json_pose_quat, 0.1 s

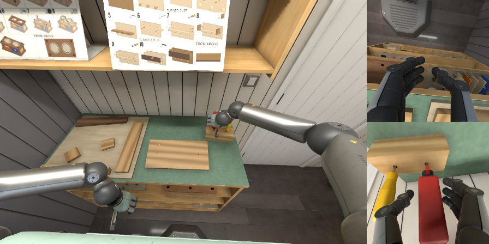R 723 -181 1015, 62 -5 -78, 10 100 1, 60, tips 0 -39 145, 23 39 147, 0 39 147, -23 39 147. L 259 275 903, 0 0 -100, -7 100 0, 15, tips 0 17 145, 23 -15 146, 0 -15 147, -23 -15 146. Base. Head 2 47. Camera 135 4 1642, 68 3 -73, 4 -100 0
{"right": {"position": [0.723, -0.181, 1.015], "rotation": [0.329, 0.048, 0.943, -0.012], "gripper": 0.060, "thumb": [0.000, -0.039, 0.145], "index": [0.023, 0.039, 0.147], "middle": [0.000, 0.039, 0.147], "ring": [-0.023, 0.039, 0.147]}, "left": {"position": [0.259, 0.275, 0.903], "rotation": [0.001, 0.033, -0.999, 0.002], "gripper": 0.015, "thumb": [0.000, 0.017, 0.145], "index": [0.023, -0.015, 0.146], "middle": [0.000, -0.015, 0.147], "ring": [-0.023, -0.015, 0.146]}, "base": [0.000, 0.000, 0.000], "head": [0.040, 0.820]}

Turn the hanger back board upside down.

{"right": {"position": [0.723, -0.181, 1.014], "gripper": 0.065, "thumb": [0.000, -0.043, 0.145], "index": [0.023, 0.041, 0.147], "middle": [0.000, 0.041, 0.147], "ring": [-0.023, 0.041, 0.147]}, "left": {"thumb": [0.000, 0.018, 0.145], "index": [0.023, -0.015, 0.147], "middle": [0.000, -0.016, 0.146]}, "head": [0.038, 0.820]}
